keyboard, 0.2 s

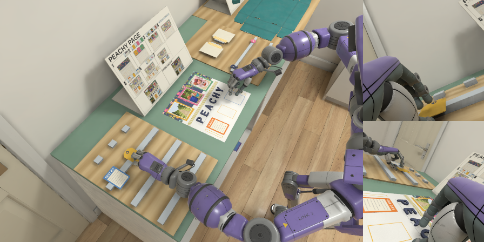R 232 883 764, -33 89 -31, -88 -41 -24, 10, tips 15 29 124, 16 64 125, 6 43 75, -10 40 66. L -159 917 458, -58 68 44, 66 71 -23, 19, tips 15 -30 124, 24 -64 126, 6 -64 125, -10 -40 66. Base. Camera 947, 0 82 57, 100 0 0

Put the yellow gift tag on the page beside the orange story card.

L> a3 w2 x3 thumb 0 -2 0 index 0 2 0 middle 0 2 0
